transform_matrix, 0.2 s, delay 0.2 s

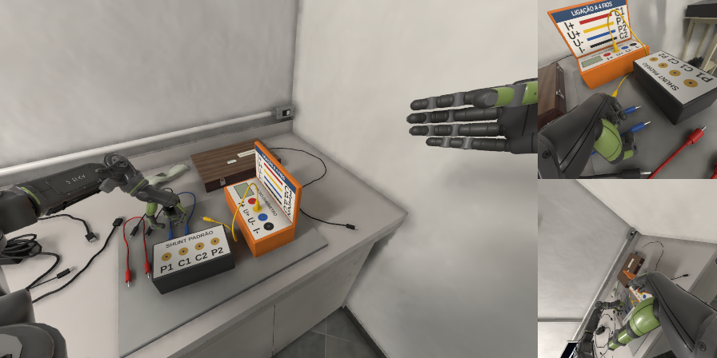R 383 -76 1358, -19 97 -14, 90 11 -42, 96, tips 15 -12 123, 21 106 124, 4 106 125, -13 107 122, -28 104 102. L 386 436 931, -35 -24 -90, -58 81 1, 12, tips 17 -28 106, 17 -66 108, 7 -44 74, -10 -40 66, -21 -39 60. Base. Camera 104 30 1440, 74 26 -63, 33 -94 0
right matrix: 0.389 0.903 -0.186 0.383 0.201 0.114 0.973 -0.076 0.899 -0.415 -0.137 1.358; gripper: 0.096; thumb: 0.015 -0.012 0.123; index: 0.021 0.106 0.124; middle: 0.004 0.106 0.125; ring: -0.013 0.107 0.122; little: -0.028 0.104 0.102
left matrix: -0.732 -0.583 -0.352 0.386 -0.532 0.812 -0.238 0.436 0.425 0.013 -0.905 0.931; gripper: 0.012; thumb: 0.017 -0.028 0.106; index: 0.017 -0.066 0.108; middle: 0.007 -0.044 0.074; ring: -0.010 -0.040 0.066; little: -0.021 -0.039 0.060
base: 0.000 0.000 0.000

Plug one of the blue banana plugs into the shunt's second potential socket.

right matrix: 0.388 0.903 -0.185 0.383 0.200 0.114 0.973 -0.076 0.900 -0.414 -0.136 1.358
left matrix: -0.725 -0.592 -0.352 0.378 -0.540 0.806 -0.244 0.433 0.428 0.013 -0.904 0.925; ring: -0.010 -0.040 0.065; little: -0.021 -0.039 0.059
